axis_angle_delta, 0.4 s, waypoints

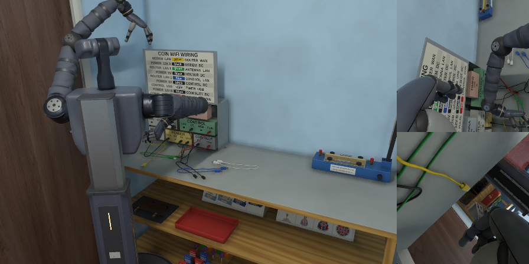R 500 -63 888, -1 98 -22, -84 -13 -53, 15, tips 15 26 124, 15 68 125, 7 43 74, -10 40 66, -22 39 60. L 423 -93 1450, 15 16 -97, -13 98 15, 96, tips 15 12 123, 21 -106 124, 4 -106 125, -13 -107 122, -28 -104 102. Base. Camera -1350 -373 1599, 94 -1 -35, -2 -100 -3

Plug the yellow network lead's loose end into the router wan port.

right position: -4.8 -0.8 -1.2; rotation: -0.60 0.02 0.80 26.8; gripper: 1.5; thumb: 0.0 0.0 0.0; index: 0.0 0.0 0.0; middle: 0.0 0.1 0.0; ring: 0.0 0.0 0.0; little: 0.0 0.0 0.0
left position: 0.0 0.0 0.0; thumb: 0.0 0.0 0.0; index: 0.0 0.0 0.0; middle: 0.0 0.0 0.0
base: 0.0 0.0 0.0
